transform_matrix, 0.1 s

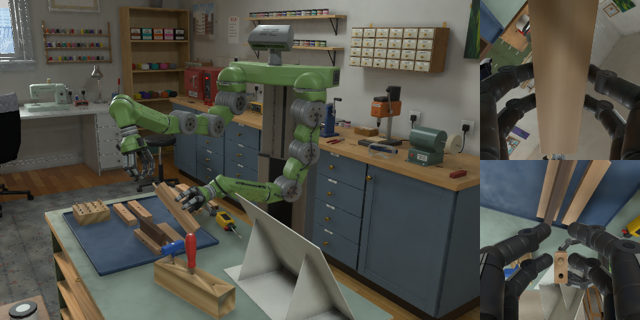R 681 -145 253, -2 34 -94, -100 -2 1, 16, tips 18 -16 147, 18 16 147, -18 16 146, -18 -16 147. L 670 14 165, 100 2 -4, 1 63 77, 42, tips 18 30 145, 18 -29 145, -18 -29 145, -18 30 145. Base. Camera 1688 1002 747, -78 -56 -28, -58 81 2
right matrix: 0.016 -1.000 -0.020 0.681 -0.941 -0.022 0.337 -0.145 -0.337 0.014 -0.941 0.253; gripper: 0.016; thumb: 0.018 -0.016 0.147; index: 0.018 0.016 0.147; middle: -0.018 0.016 0.146; ring: -0.018 -0.016 0.147
left matrix: -0.039 0.015 0.999 0.670 0.773 0.634 0.021 0.014 -0.633 0.773 -0.036 0.165; gripper: 0.042; thumb: 0.018 0.030 0.145; index: 0.018 -0.029 0.145; middle: -0.018 -0.029 0.145; ring: -0.018 0.030 0.145
base: 0.000 0.000 0.000

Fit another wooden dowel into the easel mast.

right matrix: 0.060 -0.998 0.004 0.681 -0.966 -0.057 0.251 -0.187 -0.250 -0.019 -0.968 0.245; thumb: 0.018 -0.015 0.147; middle: -0.018 0.017 0.147
left matrix: -0.039 0.014 0.999 0.670 0.773 0.634 0.021 0.014 -0.633 0.773 -0.036 0.165; gripper: 0.028; thumb: 0.018 -0.017 0.120; index: 0.019 0.031 0.095; middle: -0.017 0.032 0.096; ring: -0.017 -0.032 0.104
